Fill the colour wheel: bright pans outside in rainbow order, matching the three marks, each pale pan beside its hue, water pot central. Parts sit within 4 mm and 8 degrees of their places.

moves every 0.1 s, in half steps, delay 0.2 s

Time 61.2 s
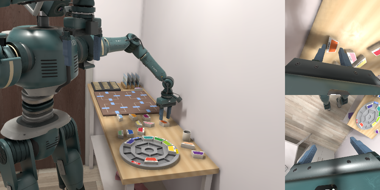C518 R459548462500600500555500583110e400507418 L545662629500600500419500442042e489557636

hold
hold
hold
L500510500
L498520499
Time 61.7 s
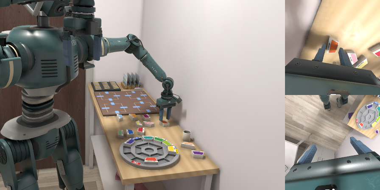C518 R459548462500600500555500583110e400507418 L545663630500600500419500442042e490558635

L498524499
L500522500
L499514502
L500506500500502500487
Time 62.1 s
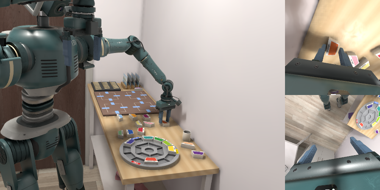C518 R459548462500600500555500583110e400507418 L545667630500600500419500442042e491559634

L502502501
L500502500
hold
hold
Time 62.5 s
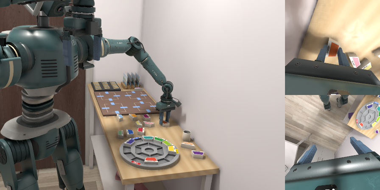C518 R459548462500600500555500583110e400507418 L545668630500600500418500442034e492561634

L500494500500500500495
L500484500
L502470501
L501462498
L501458487500504500500
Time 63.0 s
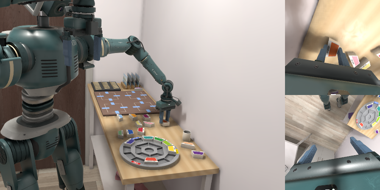C518 R459548462500600500555500583110e400507418 L545666630500600500418500442033e491560634

L497460471500512500500
L495468448500524500500
L492478428500534500500
L494488403500542500500
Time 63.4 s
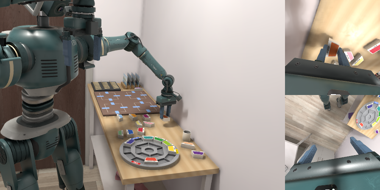C518 R459548462500600500555500583110e400507418 L544657625500600500415500448033e488555636

L492496385498550499500
L489498377500554500500
L487500376500556500500
L489500377497556501500
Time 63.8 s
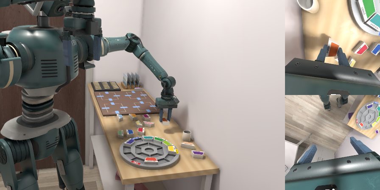C518 R459548462500600500555500583110e400507418 L543655603500600500402500479033e489556635

L488500379497554501500e544534461
L490500380500554500500e547532454
L491498378500556500500e551536443
L489500377500556500500
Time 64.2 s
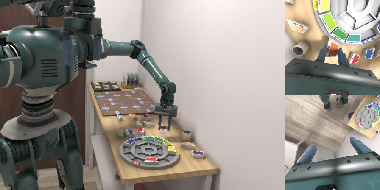C518 R459548462500600500555500583110e400507418 L540655576500600500402500521033e497564629

L489498377498554499500
L488500379498554499500
L491500382500552500500
L492504397500546500500
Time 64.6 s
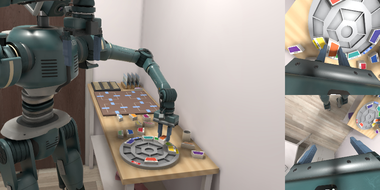C518 R459548462500600500555500583110e400507418 L538655549500600500419500559033e508572615

L493508415498538499500
L495510444498526499500
L496510466500516500500
L498512484
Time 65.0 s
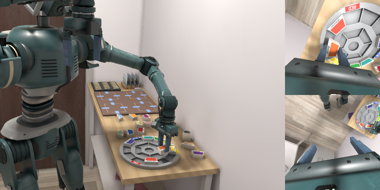C518 R459548462500600500555500583110e400507418 L536656528500600500443500582033e515579598

L500512496
L500510500
L499508502
hold
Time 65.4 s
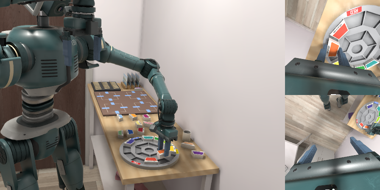C518 R459548462500600500555500583110e400507418 L536659525500600500447500585033e516581594

hold
hold
L501506498
L501512496
L501518496
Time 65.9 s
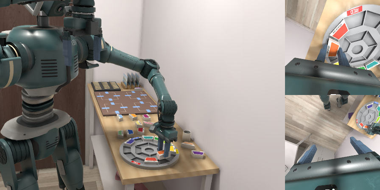C518 R459548462500600500555500583110e400507418 L536660525500600500447500585033e516581594

L501520498
L498520499
L500518500
L500516500
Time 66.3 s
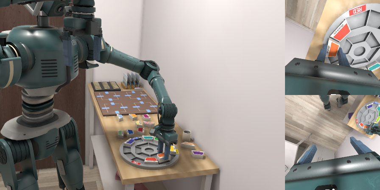C518 R459548462500600500555500583110e400507418 L536663525500600500446500584033e516583592

L500510500
L500504500
L500502500
hold
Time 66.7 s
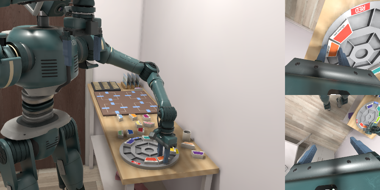C518 R459548462500600500555500583110e400507418 L536666525500600500446500584033e515584591

hold
L500502500500500500510
L500500500500500500509
hold
hold
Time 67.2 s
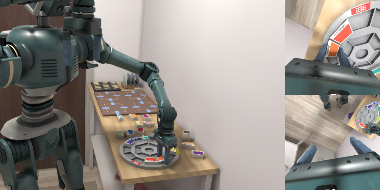C518 R459548462500600500555500583110e400507418 L536667525500600500447500584043e515584591

L500496500
L500488500
L500480500
L500472500
L506470502500504500500
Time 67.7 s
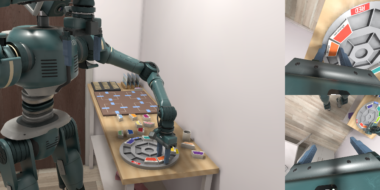C518 R459548462500600500555500583110e400507418 L536665525500600500447500584042e515584592

L516472509500508500500
L534478518500516500500
L554490526500524500500
L572498535500532500500
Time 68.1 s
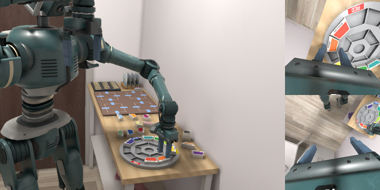C518 R459548462500600500555500583110e400507418 L537659526500600500449500586042e516581593

L591502543500542500500
L601502549500548500500
L605500551498550499500
L595502547499546497500
